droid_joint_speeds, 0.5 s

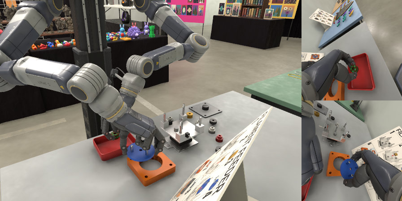R joints 41 56 -80 75 77 -59 -39, 544 -111 93, 0 0 -100, 45 89 0, 68, tips 16 5 124, 23 90 125, 6 88 125, -10 43 55, -22 42 51. L joints 14 53 -93 87 52 -49 1, 389 -119 61, 0 1 -100, -27 96 1, 20, tips 15 -28 124, 24 -64 126, 6 -62 125, -10 -42 56, -22 -42 51. Torso joints 641. Base. Camera 955 -346 472, -75 49 -44, 55 84 0

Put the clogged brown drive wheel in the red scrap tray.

[0.00, 0.00, 0.00, 0.00, 0.00, 0.00, 0.00, 0.44, 0.000, 0.000, 0.000, 0.000, 0.000, 0.000, 0.000, 0.000, 0.000, 0.000, 0.000, 0.000, 0.000, 0.000, 0.000, -0.02, -0.07, -0.06, -0.14, -0.01, 0.13, -0.07, 0.94, 0.000, 0.000, 0.000, 0.000, 0.000, 0.000, 0.000, 0.000, 0.000, 0.000, 0.000, 0.000, 0.000, 0.000, 0.000, -0.002, 0.000, 0.000, 0.000]
